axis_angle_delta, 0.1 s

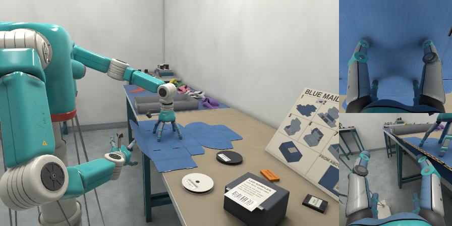R 285 -69 802, 34 91 -22, 56 -39 -73, 126, tips 0 -73 123, 64 0 126, 0 72 123, -72 0 123. L 507 9 812, 0 0 -100, -64 77 0, 126, tips 0 73 123, 73 0 123, 0 -73 123, -73 0 123. Base. Camera 155 -936 1229, 34 89 -29, 93 -36 0

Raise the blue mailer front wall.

right position: 2.0 -0.2 2.2; rotation: 0.03 1.00 0.00 6.8; thumb: 0.0 0.0 0.0; index: 1.4 0.0 -0.6; middle: 0.0 0.0 0.0; ring: 0.0 0.0 0.0
left position: -0.1 0.1 -0.9; rotation: 0.72 -0.31 0.62 0.3; gripper: 11.8; thumb: 0.0 -0.4 0.1; index: -0.4 0.0 0.1; middle: 0.0 0.0 0.1; ring: 0.1 0.0 0.1
base: 0.0 0.0 0.0
